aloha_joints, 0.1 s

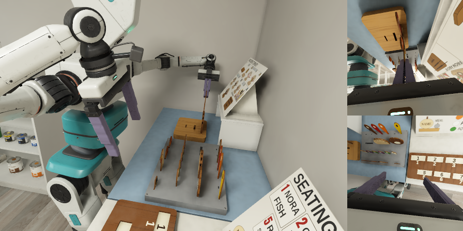R joints 135 83 -93 125 -57 102 -129, 314 -294 280, 17 25 -95, 3 -97 -25, 128. L joints 94 71 -87 55 -46 103 -94, 465 441 191, 5 -72 -69, 100 6 0, 3. Torso joints 380. Base. Camera 529 -724 531, -19 90 -39, 97 24 7
[1.638, 1.234, -1.521, 0.962, -0.808, 1.796, -1.643, 0.02, 2.353, 1.443, -1.628, 2.178, -0.996, 1.773, -2.257, 1.00, 0.380, 0.000, 0.000, 0.000]

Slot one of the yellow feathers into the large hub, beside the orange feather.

[1.626, 1.240, -1.521, 0.978, -0.804, 1.780, -1.644, 0.00, 2.353, 1.443, -1.628, 2.178, -0.996, 1.773, -2.257, 1.00, 0.380, 0.000, 0.000, 0.000]
